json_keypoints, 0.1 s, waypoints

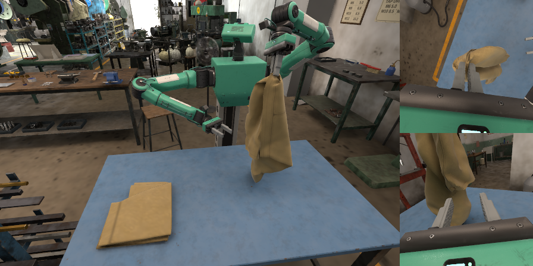R 537 -176 1028, 84 54 -4, 54 -84 0, 50. L 664 -39 1357, 46 -21 -87, -88 -23 -41, 6. Base. Camera 1361 -388 1564, -84 8 -54, 11 99 -1
{"right": {"points": [435.5, -240.4, 1032.1, 517.8, -146.4, 1027.8, 555.4, -205.4, 1027.7]}, "left": {"points": [608.9, -14.4, 1461.3, 652.1, -42.1, 1352.0, 675.4, -36.1, 1362.9]}, "base": [0.0, 0.0, 0.000]}

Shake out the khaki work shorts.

{"right": {"points": [444.9, -261.9, 1032.8, 519.8, -162.0, 1028.6, 561.8, -217.9, 1028.3]}, "left": {"points": [608.4, -14.0, 1463.4, 652.4, -40.1, 1354.1, 675.2, -37.2, 1365.6]}, "base": [-0.1, -0.1, 0.000]}
